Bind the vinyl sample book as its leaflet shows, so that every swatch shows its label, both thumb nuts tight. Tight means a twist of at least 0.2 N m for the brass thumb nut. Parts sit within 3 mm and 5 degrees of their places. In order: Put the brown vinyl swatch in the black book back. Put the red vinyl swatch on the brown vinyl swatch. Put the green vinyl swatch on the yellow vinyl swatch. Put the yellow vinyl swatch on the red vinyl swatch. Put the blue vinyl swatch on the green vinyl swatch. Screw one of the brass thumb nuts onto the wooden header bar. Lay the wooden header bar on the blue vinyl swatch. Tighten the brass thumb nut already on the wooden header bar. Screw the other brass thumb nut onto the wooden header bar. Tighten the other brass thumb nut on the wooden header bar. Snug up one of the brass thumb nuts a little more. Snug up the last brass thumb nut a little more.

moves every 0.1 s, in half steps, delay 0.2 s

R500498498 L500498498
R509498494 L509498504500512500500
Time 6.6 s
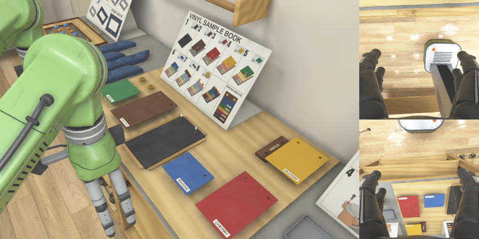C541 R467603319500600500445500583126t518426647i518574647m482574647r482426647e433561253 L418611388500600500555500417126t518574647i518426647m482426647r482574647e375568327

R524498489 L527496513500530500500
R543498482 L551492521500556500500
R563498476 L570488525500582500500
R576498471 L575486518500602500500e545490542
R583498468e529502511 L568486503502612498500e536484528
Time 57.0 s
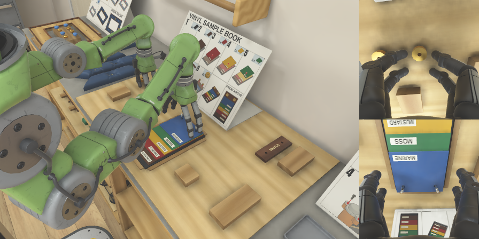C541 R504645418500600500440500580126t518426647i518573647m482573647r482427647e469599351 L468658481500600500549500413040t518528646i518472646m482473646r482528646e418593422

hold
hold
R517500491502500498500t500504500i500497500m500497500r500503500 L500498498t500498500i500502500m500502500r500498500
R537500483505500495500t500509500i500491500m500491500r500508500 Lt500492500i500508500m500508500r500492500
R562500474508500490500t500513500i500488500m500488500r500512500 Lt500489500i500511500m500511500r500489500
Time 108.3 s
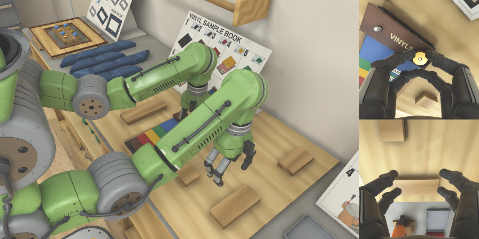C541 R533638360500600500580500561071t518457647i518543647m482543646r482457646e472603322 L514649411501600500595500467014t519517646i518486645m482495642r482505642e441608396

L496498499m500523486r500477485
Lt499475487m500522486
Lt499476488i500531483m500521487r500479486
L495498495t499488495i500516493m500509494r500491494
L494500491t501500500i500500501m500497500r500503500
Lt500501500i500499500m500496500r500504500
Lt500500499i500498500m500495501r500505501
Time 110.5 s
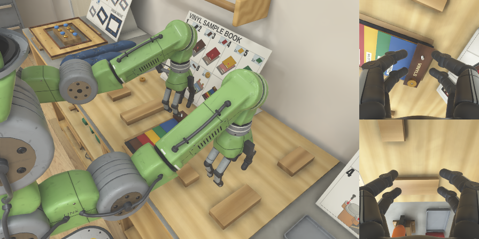C541 R533638360500600500580500561071t518457647i518543647m482543646r482457646e472603322 L500642432501600500541500591040t518528646i518472646m482472646r482528646e431599403

L463500554500394500500
L463498554500396500500
L461500552500394500500
L463500552500394500500
L463500552500394500500
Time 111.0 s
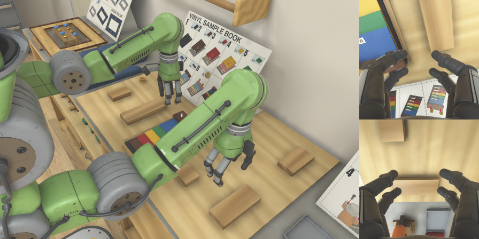C541 R533638360500600500580500561071t518457647i518543647m482543646r482457646e472603322 L491642446500600500450500586040t518528646i518472646m482472646r482528646e425595408

L463498552500394502500
L463500552500394502500
L463500554502394500500
L463498552502396500500
L463498552500396500500e490490522
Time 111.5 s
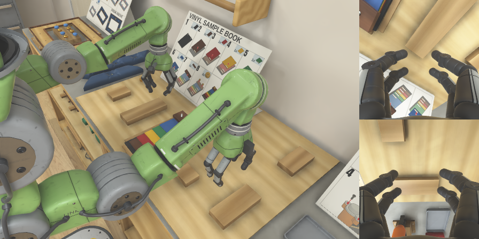C541 R533638360500600500580500561071t518457647i518543647m482543646r482457646e472603322 L481642460500600500400500509040t518528646i518472646m482472646r482528646e421590412

L463498552500394500500e493498526
L463500552500394500500e492498524
L463500552502394500500e492496524
L463500552502394500500e495500525
L463500552502394500500e495498527
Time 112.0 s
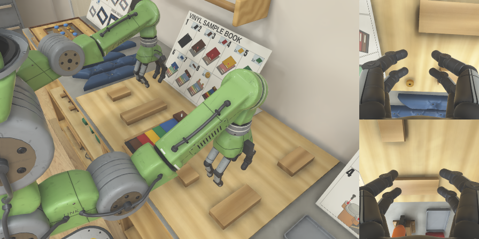C541 R533638360500600500580500561071t518457647i518543647m482543646r482457646e472603322 L472642474500600499435500424040t518528646i518472646m482472646r482528646e419588418

L463502552500394500500e495502529
L463504552500394500500e495500529
L465514550502396502500
L467520549502400502500
L471522540502416500500
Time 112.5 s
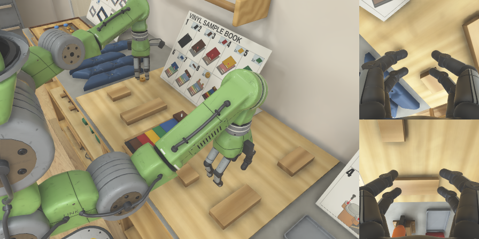C541 R533638360500600500580500561071t518457647i518543647m482543646r482457646e472603322 L463644488500600500524500403040t518528646i518472646m482472646r482528646e417587426

L477516529502438500500
L487510515502464500500
L493502505502484500500
hold
hold
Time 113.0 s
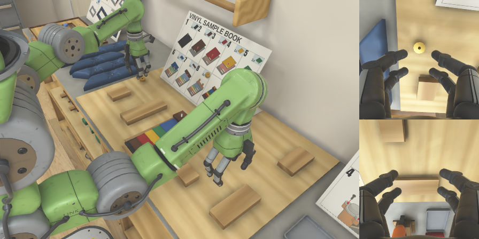C541 R533638360500600500580500561071t518457647i518543647m482543646r482457646e472603322 L458648495500600500567500425040t518528646i518472646m482472646r482528646e416586430

hold
Le505528505
Le505528505
Le505524505
L500500498
L499512496500496500500
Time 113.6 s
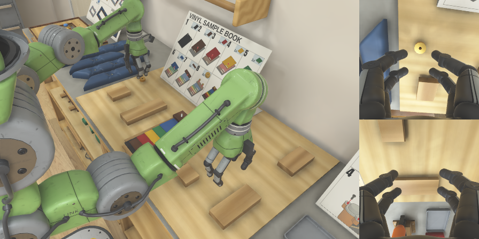C541 R533638360500600500580500561071t518457647i518543647m482543646r482457646e472603322 L458648495500600500567500425040t518528646i518472646m482472646r482528646e416587430

L501522494498492500500
L501530494
L501530496500496500500
L499530496
L499524496
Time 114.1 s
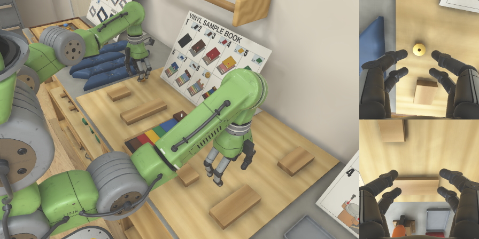C541 R533638360500600500580500561071t518457647i518543647m482543646r482457646e472603322 L459653494500600499569500428040t518528646i518472646m482472646r482528646e416589430

L497514496
hold
hold
hold
hold
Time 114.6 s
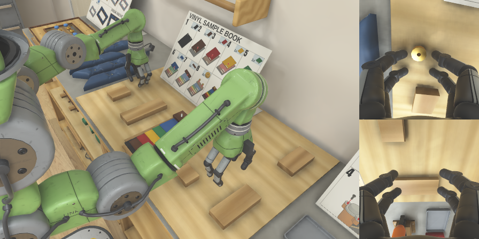C541 R533638360500600500580500561071t518457647i518543647m482543646r482457646e472603322 L458658494500600499570500428040t518528646i518472646m482472646r482528646e416591429

L500498498
L502498498
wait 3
Lt500495500i500506500m500506500r500494500
Lt500489500i500511500m500512500r500489500e500506500
Lt500492500i500508500m500508500r500493500
Re502498502 Lt500494498i500510497m500510497r500490497e500514500
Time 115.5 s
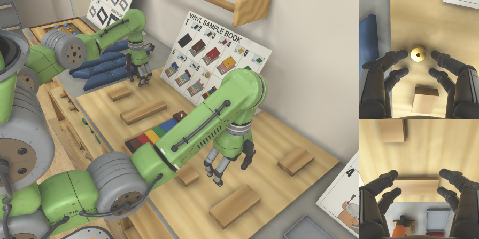C541 R533638360500600500580500561071t518457647i518543647m482543646r482457646e472603322 L459657494500600500570500428035t518526646i518475646m482474647r482525646e416591430

Lt500485494i500523491m500522491r500478491
L499498496t500480492i500528487m500527487r500472487
Lt500478491i500529486m500524488r500476488
L499496496t500480492i500526488m500515493r500485493
L500480498t500484493i500524490m500512495r500489495
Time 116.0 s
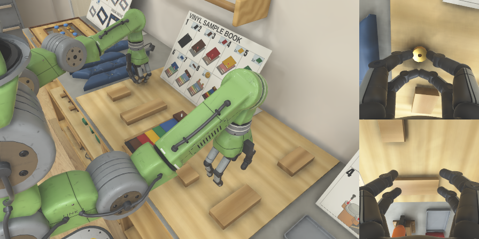C541 R533638360500600500580500561071t518457647i518543647m482543646r482457646e472603322 L459657493500600500570500429018t518518645i518483645m482494641r482505641e416593429

L500460498t500486494i500521491m500509496r500491496
L500440498t500487495i500519492m500507497r500493497
L501432494t500489496i500518494m500505498r500495498
L513442471t500490496i500516494m500504498r500496498
L528462444i500515494m500503498r500497498
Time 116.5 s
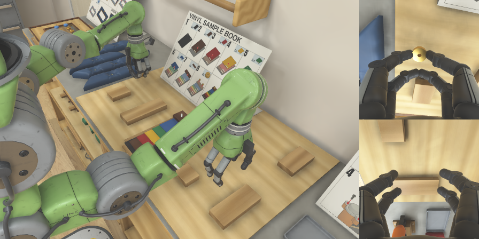C541 R533638360500600500580500561071t518457647i518543647m482543646r482457646e472603322 L459647493500600500570500429019t518518646i518483646m482494642r482506642e416588429

L541482419500502500500t500491497i500514495m500502499r500498499
L549492407i500513495
L552498400498502500500
L552500400498502500500m500502499r500498499
L554500400
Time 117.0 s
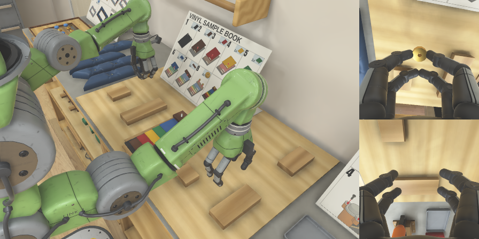C541 R533638360500600500580500561071t518457647i518543647m482543646r482457646e472603322 L470642474500600501569500428019t518518646i518483646m482493642r482506642e417586417

L554500400498502500500t500491497r500499500
L552500400i500512496
L552500400498502500500
L552500400
L551502403500502498500m500501500
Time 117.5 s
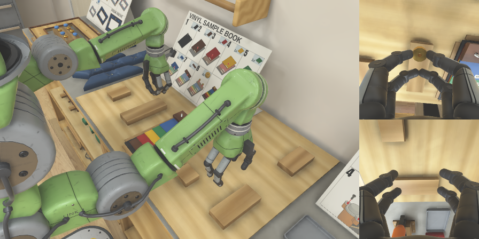C541 R533638360500600500580500561071t518457647i518543647m482543646r482457646e472603322 L482642451500600500568500427019t518518646i518483646m482493642r482507642e418585408

L548506409500502498500
L541512419
L533512437t500492497i500511496m500501500r500499500
L522510457
L510506478t500493497i500510496m500500499r500500499
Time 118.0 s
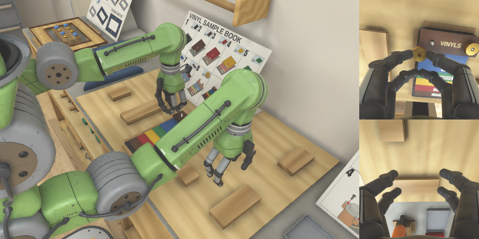C541 R533638360500600500580500561071t518457647i518543647m482543646r482457646e472603322 L496644427500600501567501426019t518518646i518482646m482493643r482507643e423587399

hold
hold
L498498500500502500500t500491497i500512496m500502500r500498500
Lt500489496i500515494m500505498r500495498
Lt500488496i500516494m500506498r500494498
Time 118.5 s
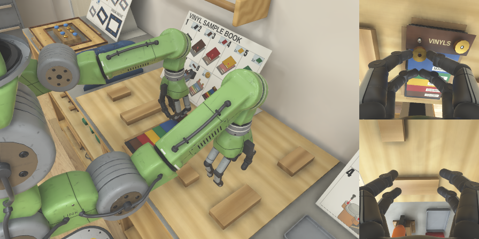C541 R533638360500600500580500561071t518457647i518543647m482543646r482457646e472603322 L497645424500600500567500426020t518518646i518482646m482492642r482507642e424587398

Lt500487496i500518494m500507498r500493498
Li500517494m500506498r500494498
Lt500489496i500516494m500505498r500495498
L496498501t500491496i500514495m500502499r500498499
Lt500493497i500511496m500499500r500501500
Lt500494498i499509497m500498501r500502501
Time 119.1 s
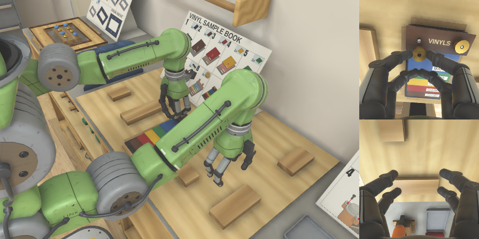C541 R533638360500600500580500561071t518457647i518543647m482543646r482457646e472603322 L497645424500600500566500425019t518517646i518482646m482494643r482506642e424587398

Lt500494498i499508498m500497501r500503501
Li499509498m500499501r500501501
L502500502i499509497
L507500507
L510498510
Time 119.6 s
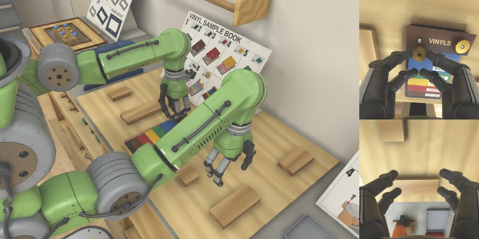C541 R533638360500600500580500561071t518457647i518543647m482543646r482457646e472603322 L497645424500600500566500425020t518518646i518482647m482491644r482509644e425587398

L512498512t500494498i499508497m500499500r500501500
L512498510t500495498r500502500
L507500507i499507498
Li499508498m500499500
L498500500t500493498i499510497m500501500r500498500
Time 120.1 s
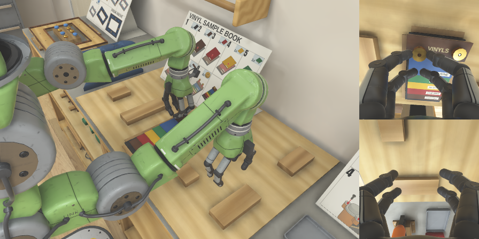C541 R533638360500600500580500561071t518457647i518543647m482543646r482457646e472603322 L501645427500600500566500425020t518518646i518482646m482490644r482510644e428586400

L498502500t500492497i499512496m500503499r500496499
L498506500i499512496
L498506500i499512496m500503499
L498508498t501493498i499511497m500501500r500499500
L498506498i499510497m500499500r500501500
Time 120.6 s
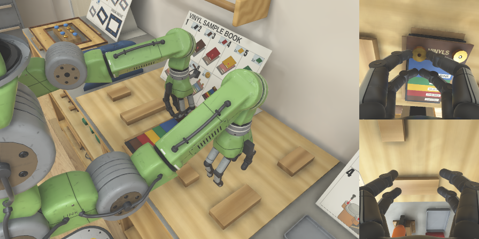C541 R533638360500600500580500561071t518457647i518543647m482543646r482457646e472603322 L501647427500600500566500425020t518518646i518482647m482492643r482507643e428587400

Lt500494498i499509497
Li499509498m500498501r500502501
L498498500t500495498i499508497m500498501r500503501
Lt500495499i499508498m500498501
L498500500t500490497i499516494m500506498r500494498
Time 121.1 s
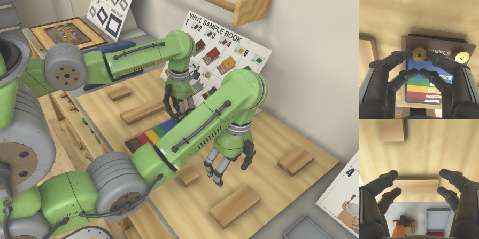C541 R533638360500600500580500561071t518457647i518543647m482543646r482457646e472603322 L501647427500600500566500425020t518518646i518482647m482491644r482509644e428587400

L498502498t500482493i499526488m500517492r500483492
L498506498t500477489i499533483m500523487r500477487e500512502
L498506498i499531484m500518489r500481489
L498506498t500478490i499531485m500517490r500482490
Lt500480491i499530486m500516491r500483491
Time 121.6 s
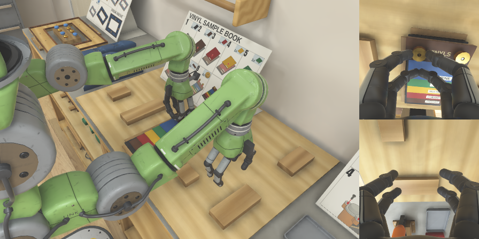C541 R533638360500600500580500561071t518457647i518543647m482543646r482457646e472603322 L501649427500600500566500425018t518516646i518483647m482495642r482505642e428589400

L496502503500520500500i499530486
L493502507498554500500i499529487m500516492r500484492
L492502512498588500500
L493502516500608500500
L495502517500620500500t500481492i499529487m500515492r500485492
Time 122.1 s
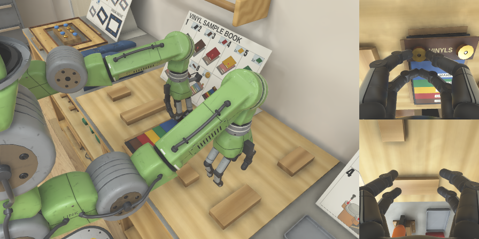C541 R533638360500600500580500561071t518457647i518543647m482543646r482457646e472603322 L500649428500600500547500411018t518517646i518483647m482495643r482505643e428590401

L499502518500624500500i499528487
L503502518500624500500i499528487
L509502515500624500500i499528487m500514492
L510502512500624500500i499527488m500514493r500486493
L514502510500624500500
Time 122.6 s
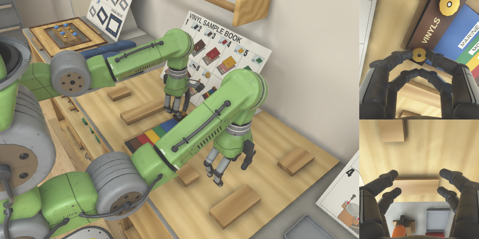C541 R533638360500600500580500561071t518457647i518543647m482543646r482457646e472603322 L500649432500600500446500416018t518517646i518483647m482495643r482505643e429594403

L515502505500624500500
L516502501500622500500t500482493i499527488
L518502497500624500500
L517502493500624500500
L514502489502624500500i499526488m500513493r500487493
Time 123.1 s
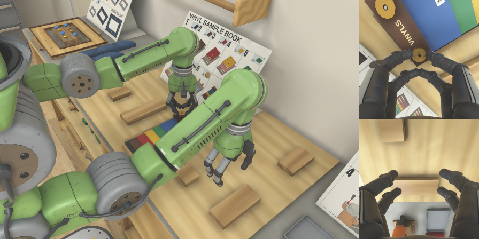C541 R533638360500600500580500561071t518457647i518543647m482543646r482457646e472603322 L505649434500600499402500520018t518517646i518483647m482494643r482505643e434597405

L511502486502624500500i499525489r500487494
L509502482500624500500t500483493i499525489m500512494r500488494
L506504480500624500500i499525489
L502504479500624500500i499524490
L496502478500624500500i499524490m500511494
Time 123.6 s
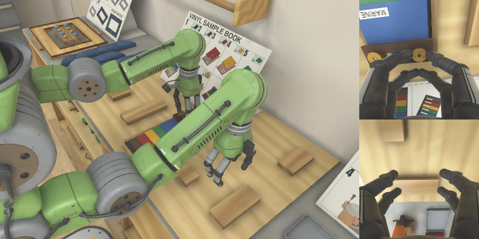C541 R533638360500600500580500561071t518457647i518543647m482543646r482457646e472603322 L508649431500600500473500596018t518517647i518483647m482494643r482505643e438601404

L492502479500624500500i499524490
L490504481500622500500i499524490r500489494
L487504484500624500500i499524490
L483502487500624500500i499524490
L480504490498624500500i499524490
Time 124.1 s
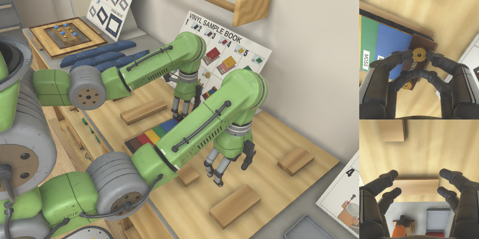C541 R533638360500600500580500561071t518457647i518543647m482543646r482457646e472603322 L508649427500600501564499576018t518517647i518483647m482494643r482505643e437605403

L478504494498622500500i498524490
L479504498500616500500i498524490
L482502501500606500500i498524490
L486502501500578502500i498524490
L492502502498540502500i498524490
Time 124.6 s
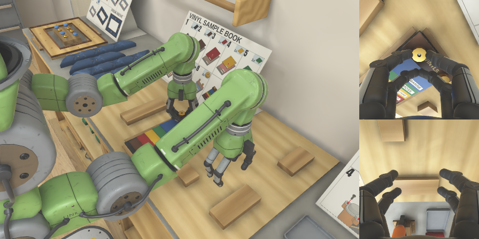C541 R533638360500600500580500561071t518457647i518543647m482543646r482457646e472603322 L503649426501600501596499473018t518517647i518483647m482494643r482505643e434612401

Li498524490
Li498524490
L498504498500500500500i498524489
Li498524490
Li498524490
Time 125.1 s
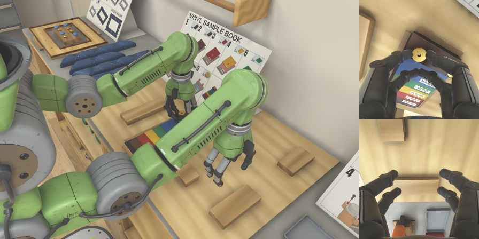C541 R533638360500600500580500561071t518457647i518543647m482543646r482457646e472603322 L502649426500600500590500457018t518517647i518483647m482494643r482505643e433612402

L498498500i498524490
Li498524490
Li498524490
Lt501483493i498524489
Li498524489
Li498524490
L498498500i498524490
hold
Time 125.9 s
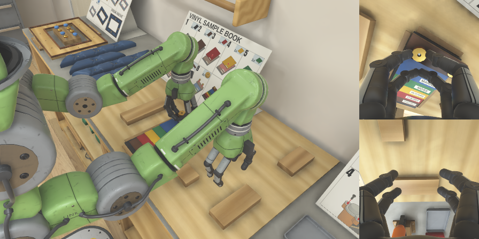C541 R533638360500600500580500561071t518457647i518543647m482543646r482457646e472603322 L502649426500600500590500457018t519517647i518483647m482494643r482505643e433612402

L498500500t500488495i500517493m500507496r500493496
L498502498t500497499i500505499m500501499r500499499
L498504498t500501500i500499500m500498500r500502500
Lt500501500i500499500m500497500r500503500
L500502498500490500500t500502500i500498500m500497500r500503500
L504500497500462500500t500502500i500498500m500497500r500503500
L507498497500430498500t500506500i500494500m500490502r500510502
L512498498500404498500t500505500m500488503r500512503
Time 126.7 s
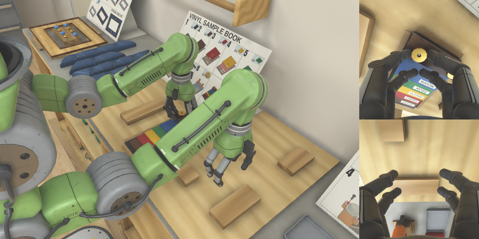C541 R533638360500600500580500561071t518457647i518543647m482543646r482457646e472603322 L503649426500600500594500467024t519520647i518480647m482490643r482509643e434612401

L514498499500392500500t500503500i500497500m500489503r500512503
L515498503500386500500m500492502r500508502
L514498508500384500500
L512498512500384498500
L509498515500384498500
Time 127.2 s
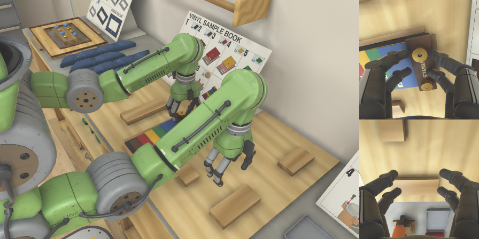C541 R533638360500600500580500561071t518457647i518543647m482543646r482457646e472603322 L506649426500600500582500557033t519524647i518475647m482477646r482523646e436606402

L505498515500384500500
L503498516500384500500
L499498516502384500500
L495498517502384500500
L491498516500384500500
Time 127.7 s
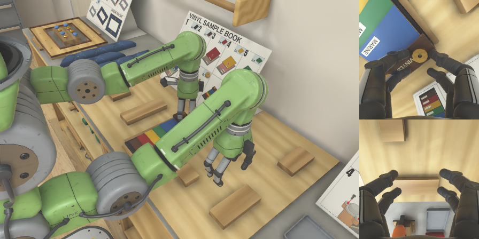C541 R533638360500600500580500561071t518457647i518543647m482543646r482457646e472603322 L508649430500600500492500600033t519524647i518475647m482476646r482523646e437600404

L489498514500384500500
L486498513500384500500
L484498511500384500500
L483498505500386500500e488492500
L480498502500386500500e485500499
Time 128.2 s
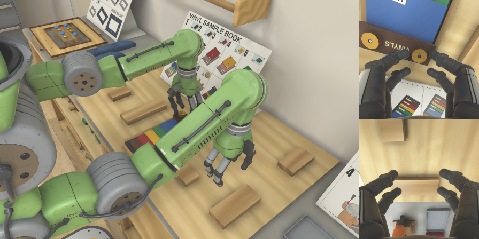C541 R533638360500600500580500561071t518457647i518543647m482543646r482457646e472603322 L506649434499600500410499544033t519524647i518475647m482476646r482523646e435594405

L482498499500384500500
L481500496500384500500
L482500491500384500500
L484498489500384500500e486498492
L487498486500384500500e491504494
